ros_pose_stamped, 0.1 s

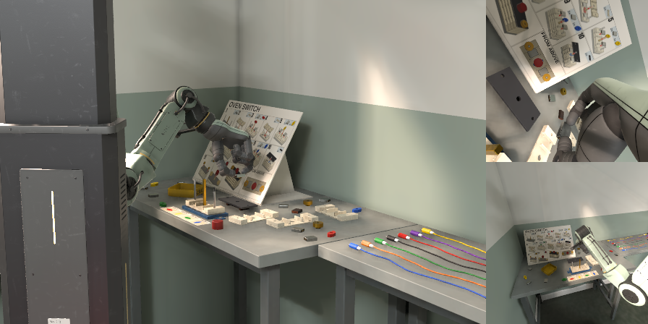R 437 -329 110, -32 -33 -89, 65 -75 4, 11, tips 22 34 129, 24 76 131, 8 54 76, -13 52 68. Base. Camera -1642 -491 545, 98 7 -19, 7 -100 0
pose: {position: {x: 0.4372, y: -0.3290, z: 0.1101}, orientation: {x: 0.912, y: 0.335, z: -0.214, w: 0.101}}
gripper: {position: 0.0113}
thumb: {thumb_x: 0.0225, thumb_y: 0.0344, thumb_z: 0.1290}
index: {index_x: 0.0236, index_y: 0.0757, index_z: 0.1314}
middle: {middle_x: 0.0082, middle_y: 0.0539, middle_z: 0.0762}
ring: {ring_x: -0.0133, ring_y: 0.0519, ring_z: 0.0678}
base: {forward: 0.0000, left: 0.0000, turn_left: 0.000}

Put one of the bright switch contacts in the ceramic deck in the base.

pose: {position: {x: 0.4251, y: -0.2684, z: 0.1002}, orientation: {x: 0.917, y: 0.312, z: -0.229, w: 0.092}}
gripper: {position: 0.0000}
thumb: {thumb_x: 0.0227, thumb_y: 0.0382, thumb_z: 0.1269}
index: {index_x: 0.0246, index_y: 0.0703, index_z: 0.1286}
middle: {middle_x: 0.0082, middle_y: 0.0540, middle_z: 0.0762}
ring: {ring_x: -0.0133, ring_y: 0.0520, ring_z: 0.0679}
